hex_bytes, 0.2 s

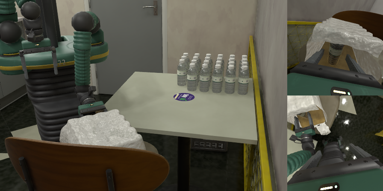R -451 427 1297, 0 100 0, -93 0 -37, 110. L -201 641 1169, 39 37 -84, -91 0 -42, 86. Base. Camera 1448, -1 39 92, 100 4 0

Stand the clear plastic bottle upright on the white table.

8008008008008008000008417FC93B80080080037D800800800
